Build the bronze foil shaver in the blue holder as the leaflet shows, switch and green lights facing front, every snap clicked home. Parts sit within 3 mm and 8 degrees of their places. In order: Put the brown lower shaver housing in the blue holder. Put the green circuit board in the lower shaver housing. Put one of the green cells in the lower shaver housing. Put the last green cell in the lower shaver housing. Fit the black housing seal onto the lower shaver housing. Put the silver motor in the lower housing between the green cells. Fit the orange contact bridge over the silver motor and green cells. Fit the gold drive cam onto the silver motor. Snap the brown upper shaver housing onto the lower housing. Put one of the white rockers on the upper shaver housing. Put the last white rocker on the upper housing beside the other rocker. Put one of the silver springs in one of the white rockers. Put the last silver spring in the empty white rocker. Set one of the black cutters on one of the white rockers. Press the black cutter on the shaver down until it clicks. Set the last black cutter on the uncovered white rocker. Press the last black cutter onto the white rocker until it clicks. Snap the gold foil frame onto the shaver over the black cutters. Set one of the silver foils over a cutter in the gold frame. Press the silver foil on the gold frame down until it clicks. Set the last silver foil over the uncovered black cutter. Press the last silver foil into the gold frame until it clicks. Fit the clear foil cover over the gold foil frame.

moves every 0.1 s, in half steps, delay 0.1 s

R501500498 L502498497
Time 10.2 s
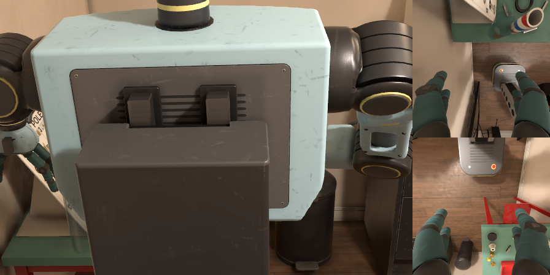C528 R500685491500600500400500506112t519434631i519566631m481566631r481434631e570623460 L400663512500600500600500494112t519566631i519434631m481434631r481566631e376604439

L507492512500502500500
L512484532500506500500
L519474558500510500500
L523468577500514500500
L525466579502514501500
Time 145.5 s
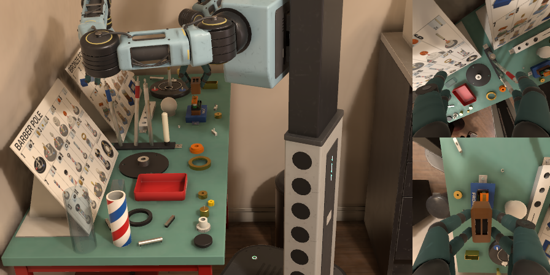C528 R484699721500600500400500502025t519480630i519521630m481521630r481479630e542616763 L423659654500600500554500584112t519566631i519434631m481434631r481566631e436619580

Ri500472488m500472488
hold
Ri500473488
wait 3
R501510498
R503522499
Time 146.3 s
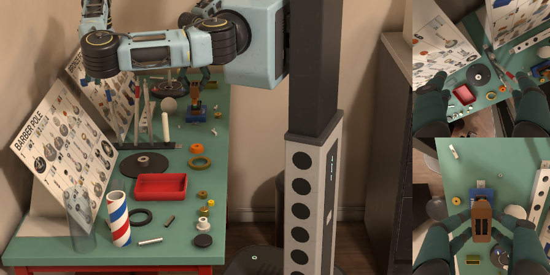C528 R483700718500600500400500505026t519480630i519521630m481521630r481479630e539618763 L423659654500600500554500584112t519566631i519434631m481434631r481566631e436619580

R504532498
R504534498
R501532498
R503528499
R503520499
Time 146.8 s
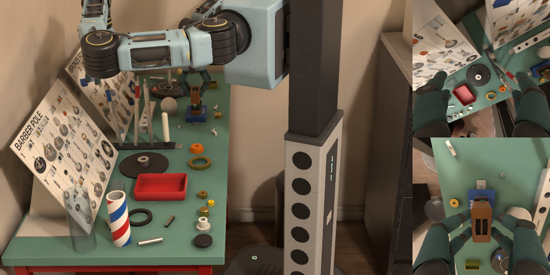C528 R483706718500600500400500505026t519480630i519521630m481521630r481479630e538620762 L423659654500600500554500584112t519566631i519434631m481434631r481566631e436619580

R501510498500500500500
R501504498
hold
hold
R501508498
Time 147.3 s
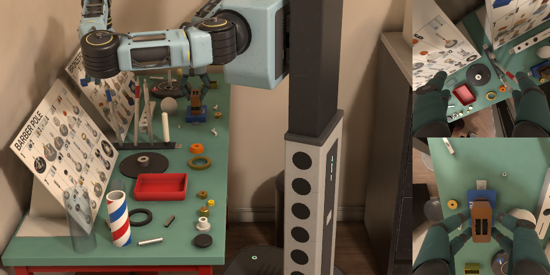C528 R483708718500600500400500505026t519480630i519521630m481521630r481479630e537621762 L423659654500600500554500584112t519566631i519434631m481434631r481566631e436619580

R503516499
R503524499
R503522499
R503522499
hold
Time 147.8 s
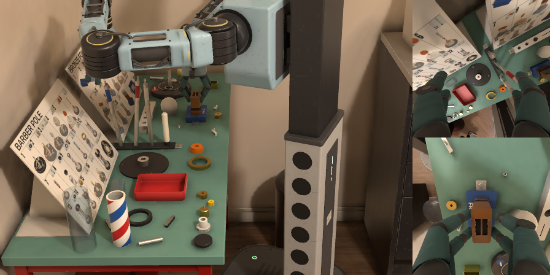C528 R483710718499600500400499505025t519480630i519521630m481521630r481480630e537622762 L423659654500600500554500584112t519566631i519434631m481434631r481566631e436619580

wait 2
R503512499
R503504499t500518493i500472487m500471487r500528487
R503498499
R503494499
R503494499
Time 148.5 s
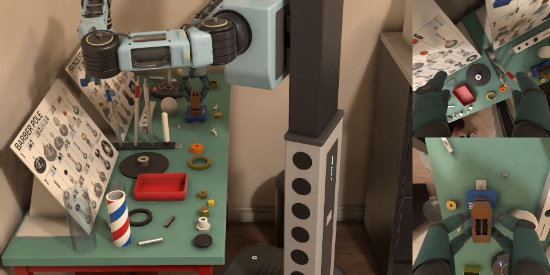C528 R483710718500600500400500505025t519480630i519521630m481521630r481480630e537622762 L423659654500600500554500584112t519566631i519434631m481434631r481566631e436619581

R503494499
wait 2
R503496499t500509497i500485495m500485495r500515495
R503498499t500499500i500499500m500499500r500499500
Rt500498500i500502500m500502500r500498500
R503496499t500496500i500504500m500504500r500496500
R503484499t500490500i500510500m500510500r500489500
